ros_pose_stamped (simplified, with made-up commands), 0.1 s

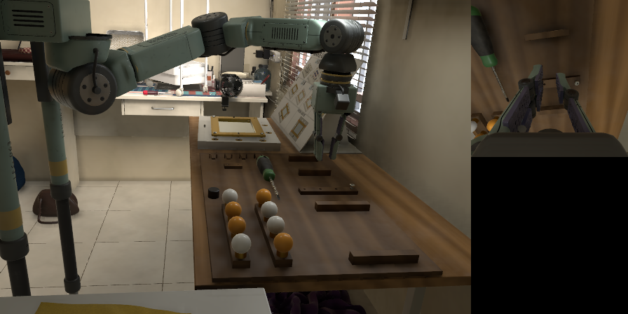R 762 -43 92, -1 1 -100, 100 -7 -1, 20. Base. Camera 493 -881 366, 7 94 -33, 100 -6 5
pose: {position: {x: 0.7615, y: -0.0433, z: 0.0920}, orientation: {x: -0.731, y: -0.682, z: 0.001, w: 0.004}}
gripper: {position: 0.0199}
base: {forward: 0.0000, left: 0.0000, turn_left: 0.000}

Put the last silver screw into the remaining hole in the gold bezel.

pose: {position: {x: 0.7999, y: -0.0731, z: 0.0888}, orientation: {x: -0.701, y: -0.714, z: -0.001, w: -0.001}}
base: {forward: -0.0001, left: 0.0000, turn_left: 0.000}
